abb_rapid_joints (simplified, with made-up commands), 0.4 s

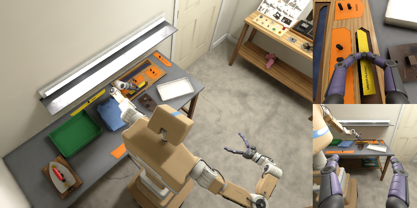R joints 36 72 -29 94 -58 59 132, 368 -282 332, 10 98 -17, 99 -10 -4, 126, tips 0 -74 146, 0 74 147. L joints 27 31 82 46 -71 -68 66, 404 624 54, 67 -12 -73, -19 -98 -1, 7, tips 0 11 145, 0 -13 146. Torso joints 539. Base. Camera -353 -266 1684, 39 34 -86, 66 -76 0
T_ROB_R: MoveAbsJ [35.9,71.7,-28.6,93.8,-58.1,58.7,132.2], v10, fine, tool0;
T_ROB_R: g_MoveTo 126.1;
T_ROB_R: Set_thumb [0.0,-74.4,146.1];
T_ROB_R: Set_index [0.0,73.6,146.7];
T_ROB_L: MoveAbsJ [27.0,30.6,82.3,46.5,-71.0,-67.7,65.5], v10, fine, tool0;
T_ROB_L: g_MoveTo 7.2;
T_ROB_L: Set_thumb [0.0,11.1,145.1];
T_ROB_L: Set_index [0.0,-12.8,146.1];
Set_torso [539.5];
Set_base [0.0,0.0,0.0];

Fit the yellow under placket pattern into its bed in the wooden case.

T_ROB_L: MoveAbsJ [25.2,30.1,80.9,45.1,-67.5,-64.4,61.6], v50, fine, tool0;
T_ROB_L: g_MoveTo 0.0;
T_ROB_L: Set_thumb [0.0,-10.0,133.4];
T_ROB_L: Set_index [0.0,20.1,127.0];
